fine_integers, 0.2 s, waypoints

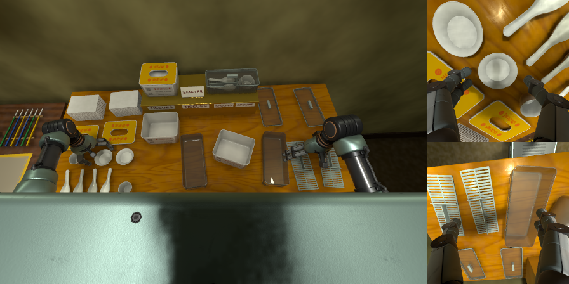R 364 -359 146, 0 0 -100, 0 100 0, 126, tips 0 -75 146, 12 74 147, -12 74 147. L 407 518 50, -1 0 -100, -74 67 0, 92, tips 0 55 146, 12 -53 147, -12 -54 147. Base. Head 0 65. Camera 113 1 834, 42 0 -91, 0 -100 0
36450,-35913,14636,13,-31413,-45,12610,0,-7490,14558,1152,7366,14673,-1152,7366,14673,40698,51782,5040,12681,-28640,6,9163,0,5521,14621,1151,-5343,14689,-1151,-5361,14695,0,0,0,1,11403

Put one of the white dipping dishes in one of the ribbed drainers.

36440,-35927,14630,12,-31422,-51,12610,0,-7487,14560,1151,7360,14675,-1152,7360,14675,40746,51778,4854,12655,-28681,-61,9237,0,5554,14617,1152,-5389,14684,-1151,-5407,14690,-4,17,1,-4,11403
